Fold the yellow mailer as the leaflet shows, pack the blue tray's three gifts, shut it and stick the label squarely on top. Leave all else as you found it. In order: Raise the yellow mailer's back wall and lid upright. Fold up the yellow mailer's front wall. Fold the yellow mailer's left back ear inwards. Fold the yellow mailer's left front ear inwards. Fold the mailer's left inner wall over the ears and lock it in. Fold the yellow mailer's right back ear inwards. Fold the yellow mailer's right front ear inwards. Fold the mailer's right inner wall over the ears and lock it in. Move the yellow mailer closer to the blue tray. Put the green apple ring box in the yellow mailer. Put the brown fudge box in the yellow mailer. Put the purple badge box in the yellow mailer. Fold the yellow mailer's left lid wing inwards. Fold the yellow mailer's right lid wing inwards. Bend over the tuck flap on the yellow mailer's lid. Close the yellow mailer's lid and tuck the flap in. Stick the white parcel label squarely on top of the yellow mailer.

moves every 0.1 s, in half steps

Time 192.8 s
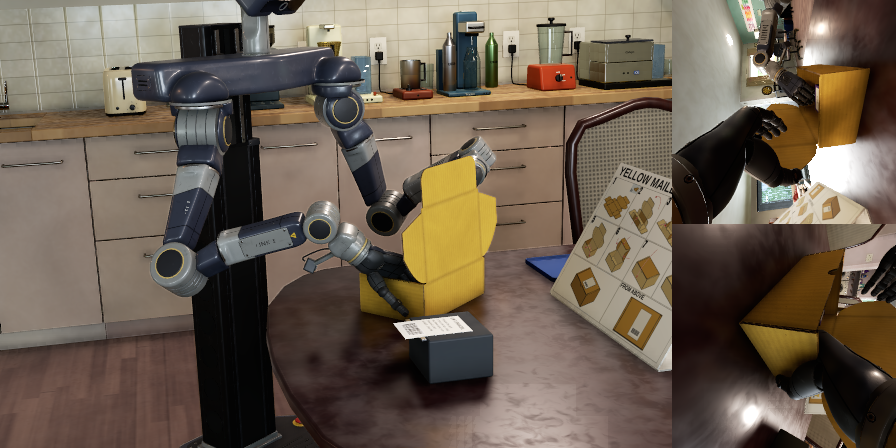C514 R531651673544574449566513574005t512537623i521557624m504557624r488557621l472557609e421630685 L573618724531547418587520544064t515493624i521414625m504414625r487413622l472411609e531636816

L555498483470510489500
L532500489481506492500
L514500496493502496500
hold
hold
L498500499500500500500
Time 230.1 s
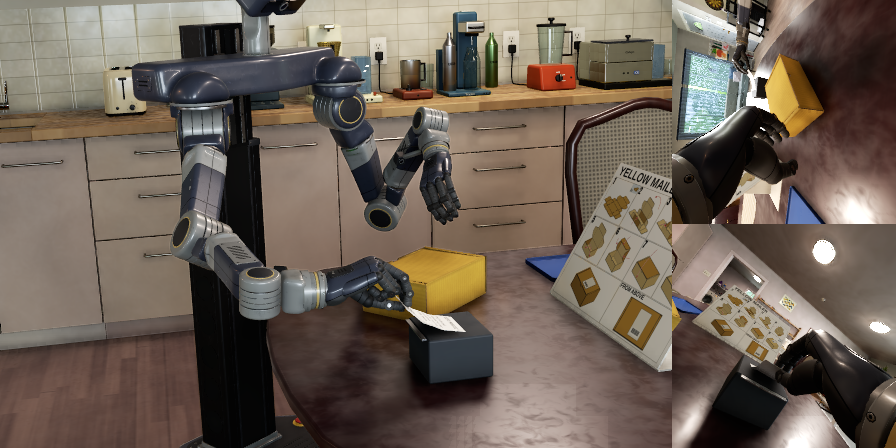C514 R525624611575564516563423512000t515543623i523554625m506554624r490542556l478542551e436609663 L561622748543587476548500588037t515480624i521428625m504427625r487427621l472425610e529635824

R499418502
R499416502
R499428502
R499450502e493482490
R499474502
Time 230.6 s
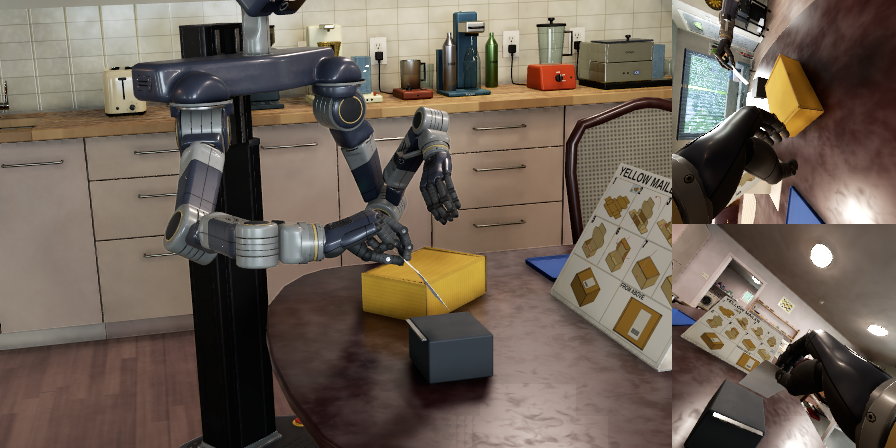C514 R525605611575564516563424512000t515542623i523554625m506554624r490543556l478542551e433605661 L561622748543587476548500588037t515480624i521428625m504427625r487427621l472425610e529634824

hold
hold
R506478529502508501500 L500496471505498510500t500497500i500502500m500503500r500503500l501502500
R513458556501518502500 L501494440510496522500t501492499i500503500m500501500
R518446568501522504500 L501492425511496526500t500497500m500502500
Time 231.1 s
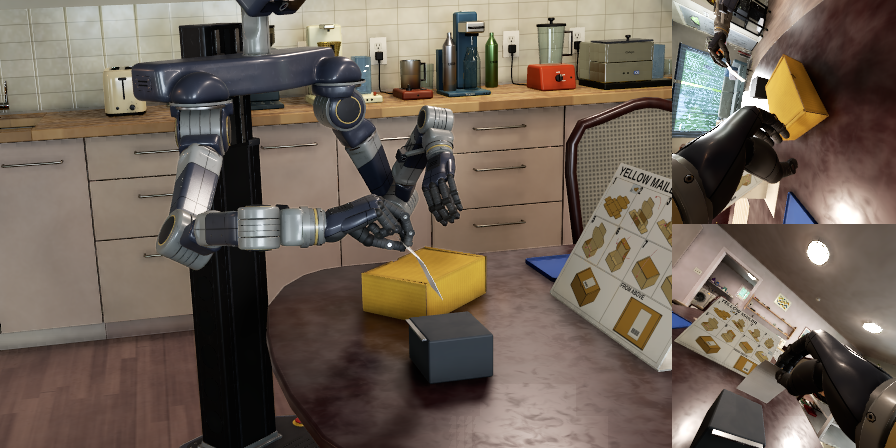C514 R526600616575565511565424508000t515542623i523554625m506554624r490543556l478542551e429610664 L561622742536591480547500588032t515476624i521429625m504429625r487429621l473427610e539630822

R519438576503526505500 L502490415513494529500t501490498i500505499m500503499
R520430587503528503500e456512514 L501488404516494532500t500503501i500499501m500500501
R523428592503530503500 L500488400515494534500t500503501i500499501m500500501
R523428592503530503500 L498488406513494533500t499505501
R523430594503528503500 L498492420511496526500
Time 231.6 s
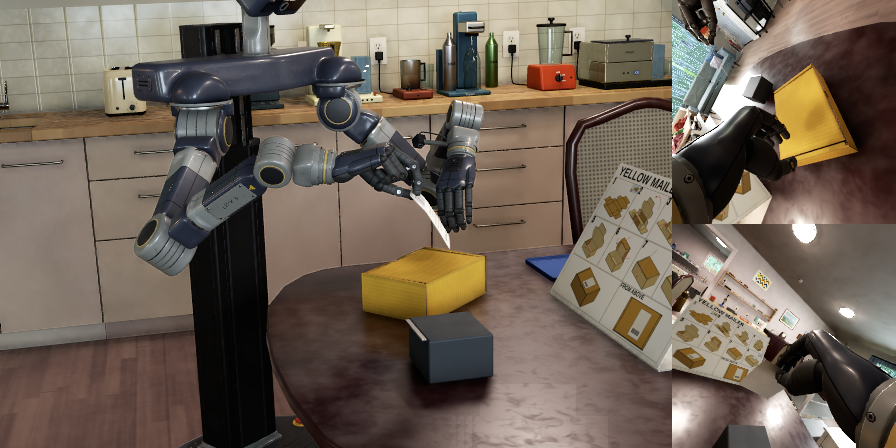C514 R533582637572568493568427488000t515542623i523554625m506554624r490543556l478542551e419610666 L560620717508600496542500591031t515476624i521430626m504430626r487430621l473427610e560615801

R524440597501528502500 L500494442509498519500
R523462598500530500500 L500496471503498511500
R521482600499532498500
R518504603497532497500
R515522604495532496500 L499500504
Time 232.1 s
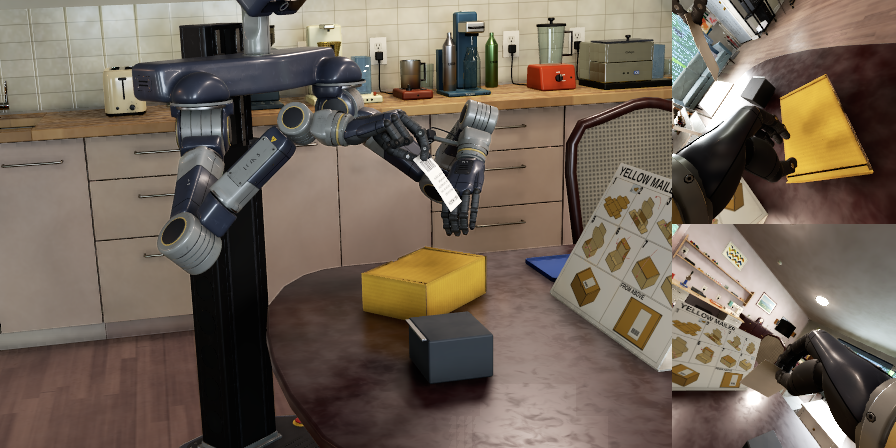C514 R539575664568568473562427471000t515542623i523554625m506554624r490543556l478542551e433612665 L560619709499600500541500591031t515476624i521430626m504430626r487430621l473427610e563611793

R508540596495528496500
R500556585493522494500e540554557
R491574572492516491500e498568572
R485586564492512491500e462576589
R482590561490510491500e442572600
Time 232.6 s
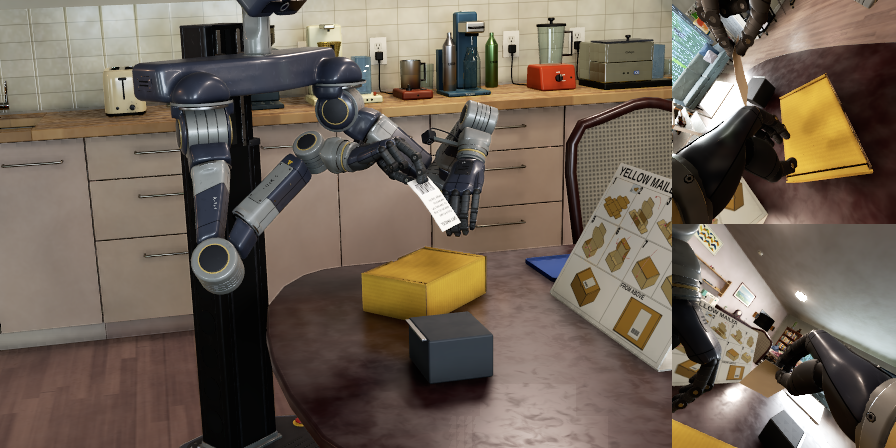C514 R539592686565562457551422464000t515542623i523554625m506554624r490543556l478542551e439629684 L560619709499600500541501591031t515476624i521430626m504430626r487430621l473427610e563611794

R482590561490510491500e432558599
R484590562490510491500e440534570
R487582561492508491500t500504499m500496498
R491550539495504494500
R496518513
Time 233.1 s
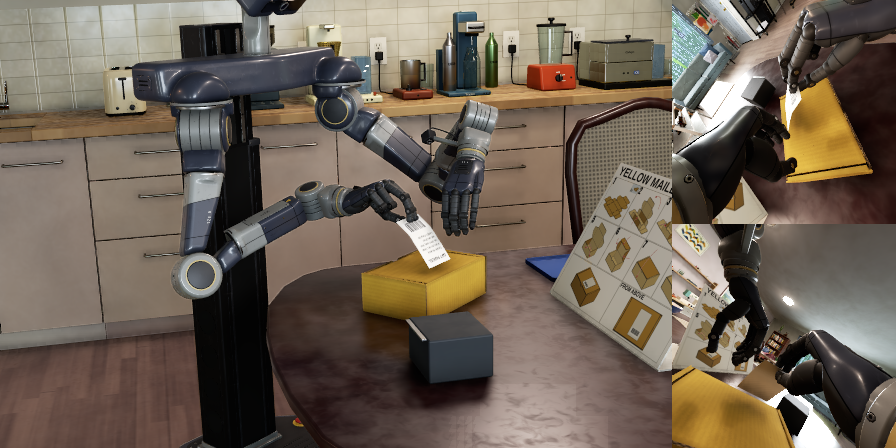C514 R535612700566553448541415466000t515542623i523554625m507554624r490543556l478542551e427637698 L560619709499600500541501591031t515476624i521430626m504430626r487430621l473427610e563611793

hold
hold
hold
hold
hold
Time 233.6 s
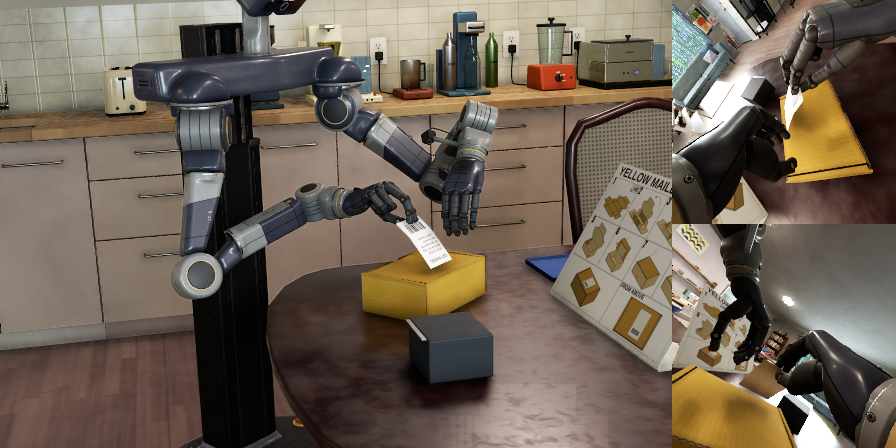C514 R535613700566554448542416466000t515542623i523554625m507554624r490543556l478542551e427637698 L560619709499600500541501591031t515476624i521430626m504430626r487430621l473427610e563611794

R496498499
L498498501
hold
hold
R505512497
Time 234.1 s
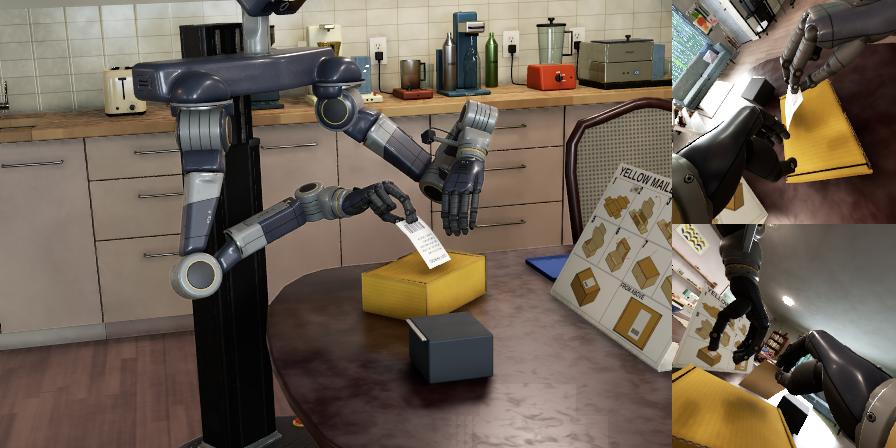C514 R535613700566554448542416466000t515542623i523554625m507554624r490543556l478542551e427637698 L560619709499600500541501591031t515476624i521430626m504430626r487430621l473427610e563611794

R509524496500498500500
R502526501
R489524509
R484524512
R484526512
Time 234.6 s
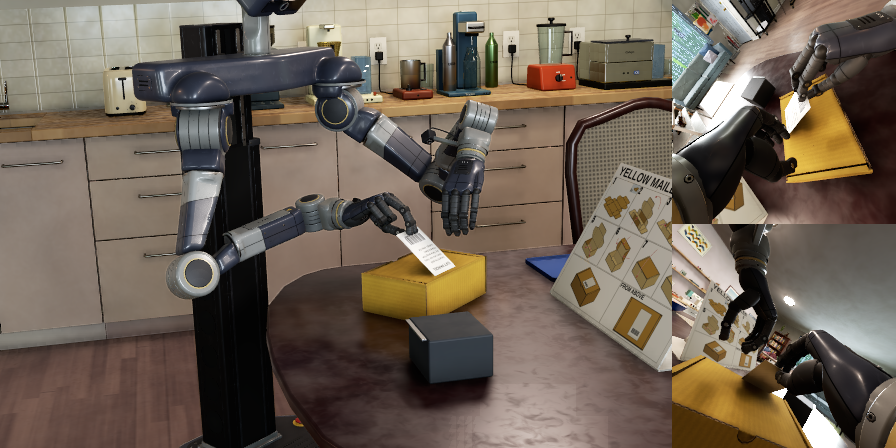C514 R535619701567554448542416466000t515542623i523554625m507554624r490543556l478542551e425635694 L560619709499600500541501591031t515476624i521430626m504430626r487430621l473427610e563611794

R485526510
R486524511
R491520508
R494514505500500500500
hold
